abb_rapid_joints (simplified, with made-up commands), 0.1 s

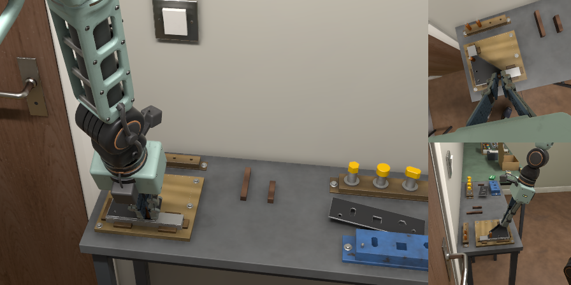R joints 7 38 19 132 1 -7 -36, 451 126 49, 29 23 -93, 65 -76 1, 9. Torso joints 348. Camera 38 -542 829, 49 59 -64, 76 -65 -2
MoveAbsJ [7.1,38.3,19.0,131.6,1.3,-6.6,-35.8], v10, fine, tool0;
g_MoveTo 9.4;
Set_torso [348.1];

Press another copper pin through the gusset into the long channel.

MoveAbsJ [6.7,37.9,18.7,131.5,1.5,-5.7,-35.7], v20, fine, tool0;
g_MoveTo 0.0;
